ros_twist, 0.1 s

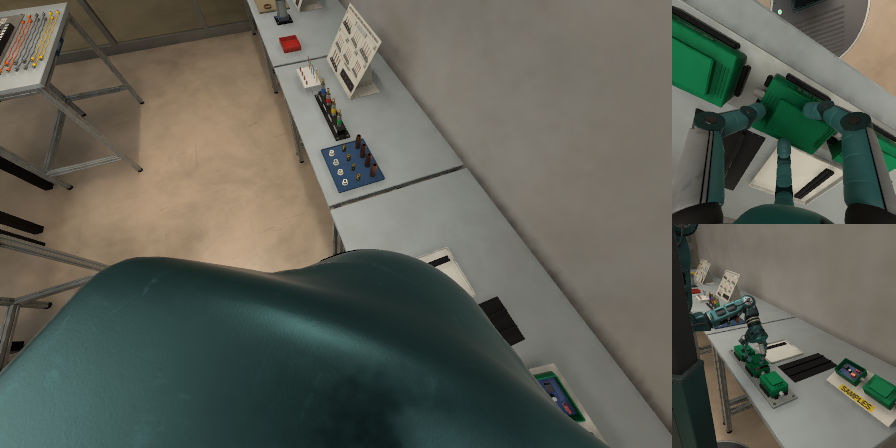R 183 -208 80, -2 -5 -100, 72 69 -5, 51, tips 0 -34 153, 30 17 153, -29 17 152. Base. Camera 85 26 859, 39 19 -90, 43 -90 0

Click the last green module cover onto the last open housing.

twist: {linear: {x: 0.000, y: 0.000, z: -0.034}, angular: {x: -0.01, y: -0.05, z: 0.03}}
gripper: {position: 0.036}
thumb: {thumb_x: 0.000, thumb_y: 0.000, thumb_z: 0.000}
index: {index_x: 0.000, index_y: 0.000, index_z: 0.000}
middle: {middle_x: 0.000, middle_y: 0.000, middle_z: 0.000}
cmd_vel: {linear: {x: 0.000, y: 0.000}, angular: {z: 0.00}}
